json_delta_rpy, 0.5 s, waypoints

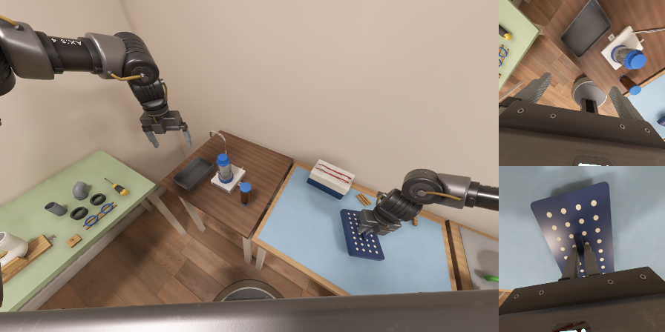R 348 -455 62, 0 0 -100, -20 -98 0, 11. L 600 261 310, 0 0 -100, 0 -100 0, 110. Base. Camera 128 -4 714, 66 -2 -75, -4 -100 0

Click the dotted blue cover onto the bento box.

{"right": {"position": {"x": 88.1, "y": 11.4, "z": 91.7}, "rotation": {"roll": -0.1, "pitch": 0.4, "yaw": 21.2}, "grip": 0.00}, "left": {"position": {"x": 0.1, "y": 0.4, "z": -0.2}}}
